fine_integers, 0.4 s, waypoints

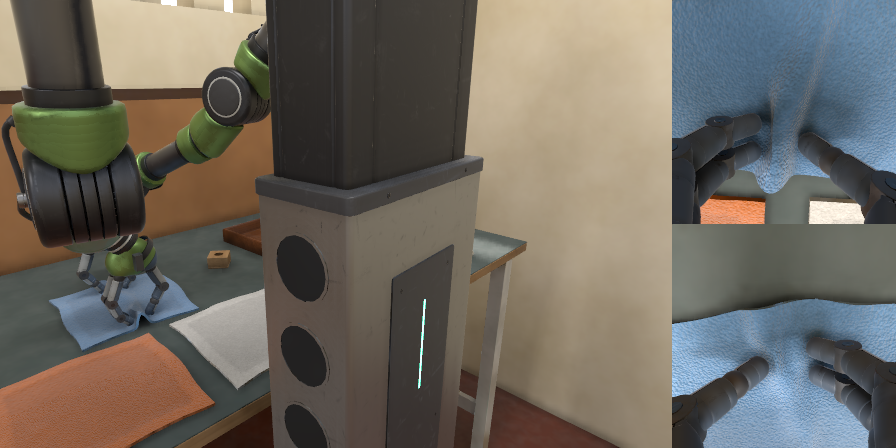R 581 40 18, 0 -1 -100, -9 -100 1, 28, tips 0 -20 144, 12 25 146, -12 26 146. L 412 56 18, 0 0 -100, -9 -100 0, 26, tips 0 19 143, 12 -25 146, -12 -24 146. Base. Camera -384 378 448, 63 -71 -31, -75 -66 0
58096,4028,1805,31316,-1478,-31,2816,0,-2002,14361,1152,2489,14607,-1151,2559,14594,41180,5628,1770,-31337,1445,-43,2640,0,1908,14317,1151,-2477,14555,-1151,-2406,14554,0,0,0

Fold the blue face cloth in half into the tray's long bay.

58007,4082,1584,31364,-1481,-49,10,0,-568,13903,1151,932,14252,-1151,1009,14238,41102,5557,1438,-31381,1458,1,0,0,689,14003,1151,-996,14272,-1151,-943,14275,-1,3,2
